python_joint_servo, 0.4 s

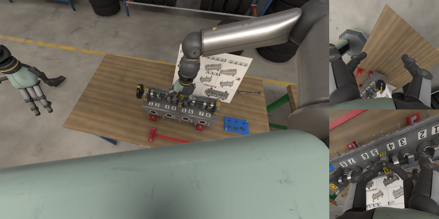R joints 95 33 -111 115 -71 -3 117, 448 -141 202, 0 0 -100, 59 81 0, 7, tips 0 -13 145, 23 78 144, 0 12 146, -23 79 145. L joints 124 66 -129 100 -81 12 -50, 490 452 316, 0 1 -100, 99 16 0, 83, tips 0 52 145, 23 -102 130, 0 -49 146, -23 -102 129. Torso joints 854. Base. Camera 119 -7 779, 44 -6 -90, -13 -99 0
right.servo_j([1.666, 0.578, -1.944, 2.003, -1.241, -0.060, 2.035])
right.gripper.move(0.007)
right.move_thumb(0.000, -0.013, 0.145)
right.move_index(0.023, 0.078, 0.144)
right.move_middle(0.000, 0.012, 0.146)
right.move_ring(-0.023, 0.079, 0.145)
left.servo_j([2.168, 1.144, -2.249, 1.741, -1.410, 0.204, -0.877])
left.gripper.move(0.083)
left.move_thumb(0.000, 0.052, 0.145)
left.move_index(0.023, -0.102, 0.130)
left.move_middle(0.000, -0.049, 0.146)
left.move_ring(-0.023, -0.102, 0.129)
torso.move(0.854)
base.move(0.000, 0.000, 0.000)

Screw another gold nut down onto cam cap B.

right.servo_j([1.617, 0.589, -1.887, 1.995, -1.284, -0.080, 2.762])
right.gripper.move(0.000)
right.move_thumb(0.000, -0.011, 0.144)
right.move_middle(0.000, 0.009, 0.145)
left.servo_j([2.161, 1.138, -2.248, 1.735, -1.407, 0.205, -0.878])
left.gripper.move(0.084)
left.move_ring(-0.023, -0.102, 0.130)
